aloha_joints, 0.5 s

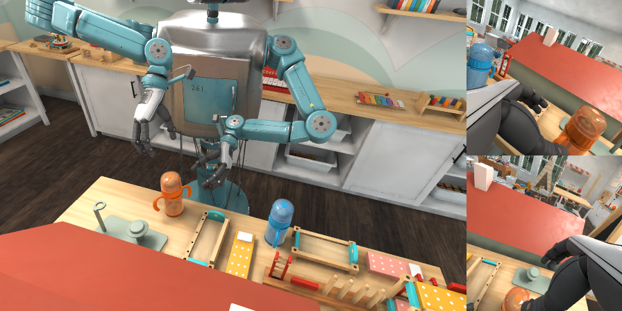R joints 127 31 -110 127 -114 79 -47, 475 -83 1044, 14 28 -95, 89 -45 0, 70, tips 15 4 124, 22 89 125, 4 89 125. L joints 65 32 -108 128 154 85 -9, 434 11 900, 50 -76 -41, -84 -55 0, 69, tips 15 -5 124, 22 -89 126, 4 -89 125. Torso joints 282. Base. Camera 991 106 1440, -78 0 -63, -5 100 7
[1.137, 0.558, -1.891, 2.237, 2.679, 1.479, -0.152, 0.72, 0.015, -0.005, 0.124, 0.022, -0.089, 0.126, 0.004, -0.089, 0.125, 2.209, 0.532, -1.916, 2.216, -1.993, 1.383, -0.817, 0.73, 0.015, 0.004, 0.124, 0.022, 0.089, 0.125, 0.004, 0.089, 0.125, 0.282, 0.000, 0.000, 0.000]

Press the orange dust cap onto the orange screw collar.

done
